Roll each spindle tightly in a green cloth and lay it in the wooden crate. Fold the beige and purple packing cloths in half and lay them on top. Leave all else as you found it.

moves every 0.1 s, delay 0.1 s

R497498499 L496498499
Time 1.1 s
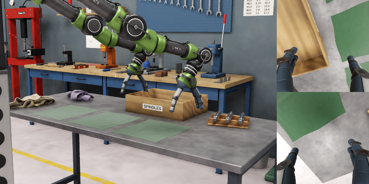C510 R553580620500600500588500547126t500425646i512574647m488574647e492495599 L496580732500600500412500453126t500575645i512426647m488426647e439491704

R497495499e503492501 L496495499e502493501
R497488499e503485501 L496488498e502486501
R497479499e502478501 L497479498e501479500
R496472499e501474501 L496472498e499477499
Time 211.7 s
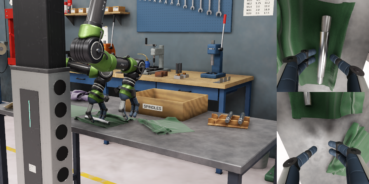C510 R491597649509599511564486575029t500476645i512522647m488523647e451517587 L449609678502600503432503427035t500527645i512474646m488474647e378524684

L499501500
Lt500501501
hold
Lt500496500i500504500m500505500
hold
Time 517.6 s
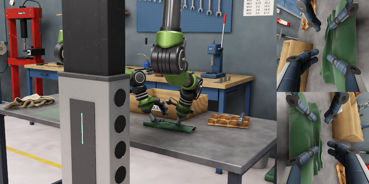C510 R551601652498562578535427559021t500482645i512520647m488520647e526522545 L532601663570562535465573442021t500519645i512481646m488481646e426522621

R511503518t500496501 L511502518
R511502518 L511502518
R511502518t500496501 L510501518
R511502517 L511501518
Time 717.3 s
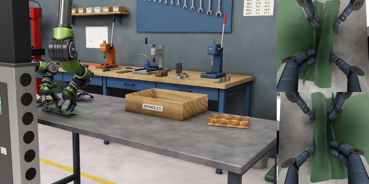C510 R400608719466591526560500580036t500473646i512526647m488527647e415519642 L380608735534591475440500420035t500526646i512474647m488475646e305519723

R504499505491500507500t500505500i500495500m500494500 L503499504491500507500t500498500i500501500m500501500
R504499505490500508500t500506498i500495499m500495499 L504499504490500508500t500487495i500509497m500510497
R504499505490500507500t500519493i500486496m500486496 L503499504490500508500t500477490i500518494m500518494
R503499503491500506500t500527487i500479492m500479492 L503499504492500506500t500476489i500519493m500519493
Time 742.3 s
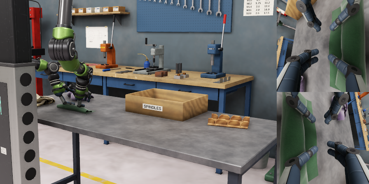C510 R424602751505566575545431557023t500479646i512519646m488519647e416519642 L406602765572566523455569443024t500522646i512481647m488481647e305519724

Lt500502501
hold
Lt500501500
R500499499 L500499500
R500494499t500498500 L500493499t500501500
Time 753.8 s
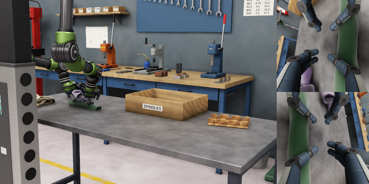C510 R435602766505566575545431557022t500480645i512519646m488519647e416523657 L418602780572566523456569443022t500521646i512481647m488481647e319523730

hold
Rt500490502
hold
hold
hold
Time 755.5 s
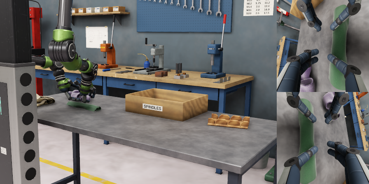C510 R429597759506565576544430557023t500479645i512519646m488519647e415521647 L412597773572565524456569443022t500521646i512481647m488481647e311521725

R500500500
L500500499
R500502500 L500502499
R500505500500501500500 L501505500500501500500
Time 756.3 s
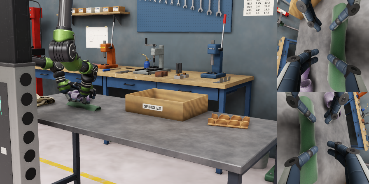C510 R430600759506565576545430556023t500479645i512519646m488519647e415521648 L412600773572565523455569443022t500520645i512481647m488481647e312521726

R500505501 L501505501
R502504502 L502504503
R505504506t500496501 L505503507t500503501
R509504511t500495502 L509503511t500505502
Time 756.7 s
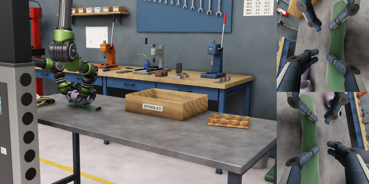C510 R430601760506565576545430556019t500483644i512519646m488519647e415521649 L413601774572565523456570443019t500517644i512481647m488481647e313521726

R512504514t500493502 L511503514
R513504515 L512504515t500506502
R513504515t500492502 L512504516t500506502
R513504516t500492502 L513504516t500507502
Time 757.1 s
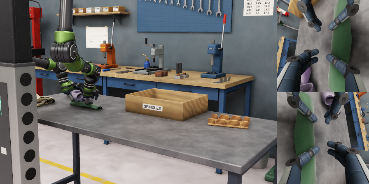C510 R434601764506565576545430556019t500483644i512519646m488519647e415522654 L416601778572565523455569443019t500518645i512481647m488481647e317522729

R513504516t500491502 L513505516t500508502
R513504515 L513505516
R512505514t500491502 L511505514t500508501
R509505511t500492502 L509504511
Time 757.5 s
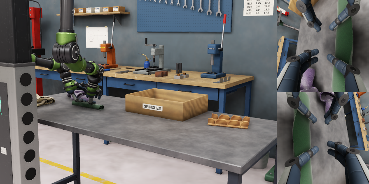C510 R438602770506565576545431556022t500480645i512519646m488519647e417524660 L420602784572565523455569443021t500519646i512481647m488481647e323524732

R507505507 L506504507
Rt500493502 Lt500506501
hold
hold
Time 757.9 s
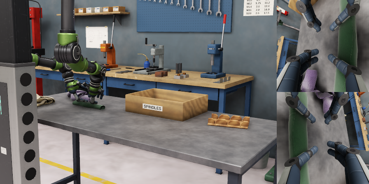C510 R440602772506566575545431557023t500479646i512519646m488519647e418524664 L422602786572566522455569443024t500522646i512481647m488481647e326524734

Lt500504501
Rt500495501
hold
hold
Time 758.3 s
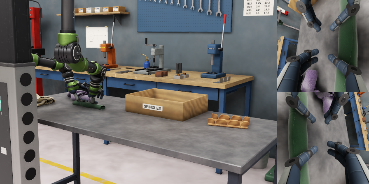C510 R440602772506566575545431557024t500478646i512519646m488519647e418524664 L423602786572566522455569443024t500522646i512481647m488481647e326524734

R499503498 L499503499t500504501
R499498498t500495500 L499498499t500503501
R499493498t500496500 L499493499
R498487497 L498486497
R496482495t500499500 L496481495t500501500
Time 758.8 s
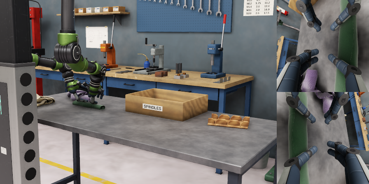C510 R440601772506566575545431557025t500477646i512519646m488519647e418524663 L422602786572566522455569443024t500522646i512481647m488481647e326524734

R492484490t500503499 L491483490t500497499
R488489485t500504499 L487490485
R486497482t500504499 L486497482t500497499
R486502483 L487503483
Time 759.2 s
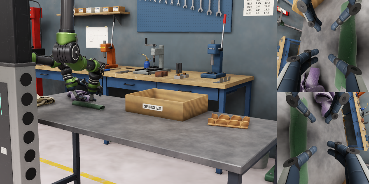C510 R438596770506565575545431556025t500477646i512519646m488519647e416523659 L420596784572565523455569443024t500522646i512481647m488481647e322524731

R491504488 L491504488
hold
hold
hold
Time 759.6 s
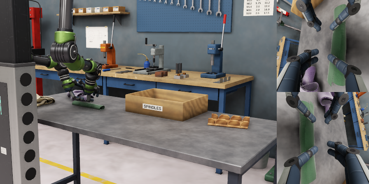C510 R435597765506565576545430556023t500479645i512519646m488519647e415523654 L417597779572565523455569443023t500521645i512481647m488481647e318523729

hold
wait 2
R499499499
L499499499
R499499499
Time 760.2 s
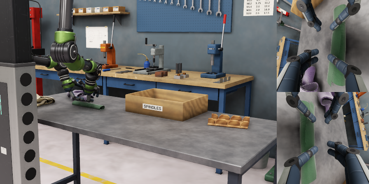C510 R435597765506565576545430556023t500479645i512519646m488519647e415523654 L417597779572565523455569443023t500521645i512481647m488481647e318523729

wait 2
R499503499500501500500 L500503499500501500500
R500507499 L501507500
R500509499 L501509500
R501509500500501500500 L501509501500501500500
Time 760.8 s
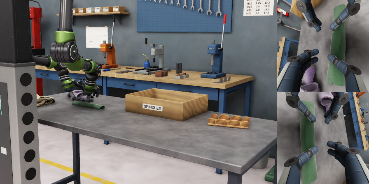C510 R435598765507565575545431556023t500479645i512519646m488519647e415523654 L417598779572565522455569444023t500521645i512481647m488481647e318523729

R500507500 L500508500
R500506500 L500506501
R502504501 L502504501
R505503503t500498501 L504503503
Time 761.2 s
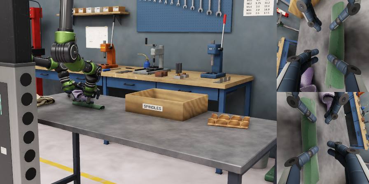C510 R435600765507565575546431556021t500481645i512519646m488519647e416523655 L417601780573565522455569444021t500520645i512481647m488481647e319523730

R509503507 L509502506
R513503509t500496502 L513502510t500503501
R516503511 L516503512
R517503512t500495502 L517504513t500504502
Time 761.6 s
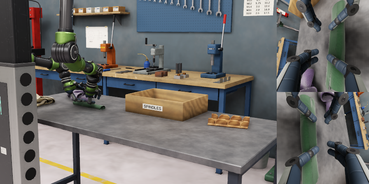C510 R437601767507565576546431556020t500482645i512519646m488519647e416523658 L420601781573565522454569444020t500518645i512481647m488481647e322523731

R518504512t500495502 L517504513t500505502
R518504512t500494502 L517504512
R518505512 L517504512t500507502
R517505511t500493501 L516504511
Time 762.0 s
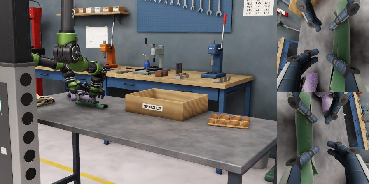C510 R442601771507565575546431556020t500482645i512519646m488519647e417524663 L425602786573565521454569444020t500518645i512481647m488481647e327524736

R514505509 L514504510t500507501
R511504506 L511504507
R507504503t500494501
L503503501
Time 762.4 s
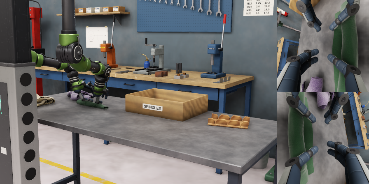C510 R447602775507566575546431556023t500479646i512519646m488519647e419524668 L430602789572566521454569444023t500521646i512481647m488481647e332525739

hold
hold
hold
R500497498 L499497498t500503500
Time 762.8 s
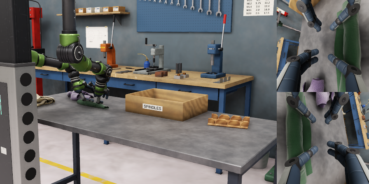C510 R448602776507566575546431556023t500479646i512519646m488519647e419524669 L431602790572566521454569444024t500522646i512481647m488481647e333525740

R500492498 L499492498
R498485496t500496500 L498485497t500502500
R496481494t500499500 L496481495
R491483489t500503499 L491483489t500497500
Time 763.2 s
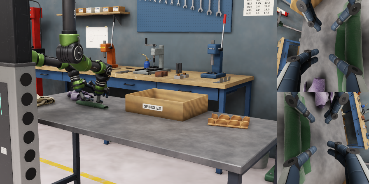C510 R448599775507566575546431556027t500475646i512519646m488519647e419525668 L431600790572566521454569444026t500524646i512481647m488481647e332525739

R488489485t500504499 L487490484
R486497484t500504499 L486497483t500497500
R487502484 L487503484
R491504489 L491503489
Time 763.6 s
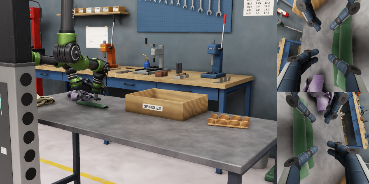C510 R445596771507565575546431556024t500478645i512519646m488519647e417524663 L427596785572565522454569444023t500521646i512481647m488481647e327524736

R495503494
hold
hold
hold
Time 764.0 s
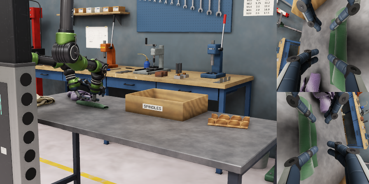C510 R443597769507565575546431556023t500479645i512519646m488519647e416524660 L425597783573565522454569444023t500521646i512481647m488481647e325524734

hold
R496503499 L497503500
R494506499 L494507500
R492509500 L493509500
R493509500 L494510500
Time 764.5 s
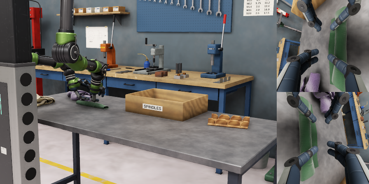C510 R442598769507565575546431556023t500479645i512519646m488519647e416524660 L425598783573565522454569444023t500521646i512481647m488481647e325524734

R496508500 L496508500
R498505500 L498506500
R501504501500501500500 L500504502t500501500
R504503504t500497501 L503503504
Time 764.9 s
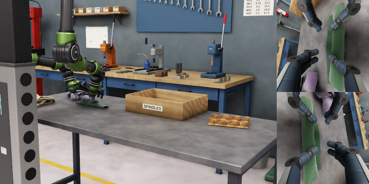C510 R441600769507565575546431556020t500482644i512519646m488519647e416524660 L424601784573565522455569444020t500519645i512481647m488481647e325524734

R508503509t500496502 L507503509
R511503513500500500500t500495502 L511503513t500505501
R513503516t500494502 L513503516
R514504517t500494502 L514504517t500506501
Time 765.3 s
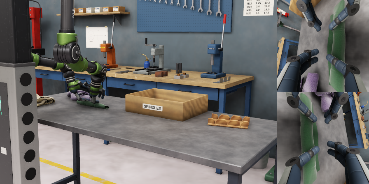C510 R442601771508565575546431555020t500482645i512519646m488519647e417524663 L425601785573565522454569444019t500517645i512481647m488481647e327524736

R515504517t500494502 L514504517
R515504517t500493502 L514504517t500507502
R514505516 L514504517501501500500
R514505516 L514504517t500508502
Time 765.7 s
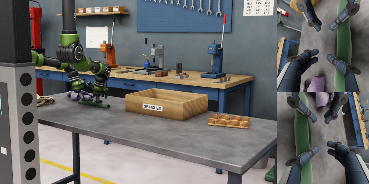C510 R447601777507565575546431555021t500481645i512519646m488519647e420524670 L430602791573565522454569444020t500518644i512481647m488481647e333525740

R512505513t500493501 L511505514
R510505510 L508505510t500507501
R506504506 L505504506
hold
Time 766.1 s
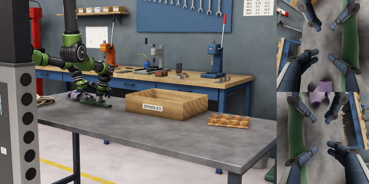C510 R451602782507566575546431556023t500479646i512519646m488519647e422524676 L434602797572566521454569444023t500521646i512481647m488481647e338524744

hold
Lt500504501
Lt500503501
Rt500496500 L499504499
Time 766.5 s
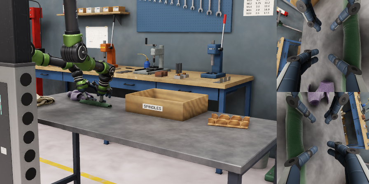C510 R452602783507566575547431556024t500478646i512519646m488519647e423524677 L435602797572566521453569444024t500523646i512481647m488481647e339524745

R500501499t500487500i500509500m500509500 L499501499
R500497499t500484499i500511500m500511500 L499496499t500502500
R499491498t500483499i500509500 L497488499501500499500
R497486496500500499500t500487499m500505500 L495480499501499500500t500501500
